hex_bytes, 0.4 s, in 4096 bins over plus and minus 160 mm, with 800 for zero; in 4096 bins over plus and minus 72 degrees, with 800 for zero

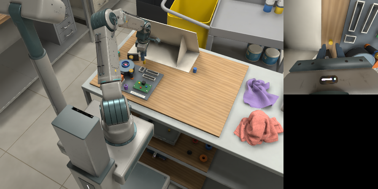R -25 1112 1230, 0 100 0, -28 0 -96, 32. Base. Camera 1180, -3 77 64, 100 3 0

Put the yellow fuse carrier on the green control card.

80B7FB8A880380D802B58800800800
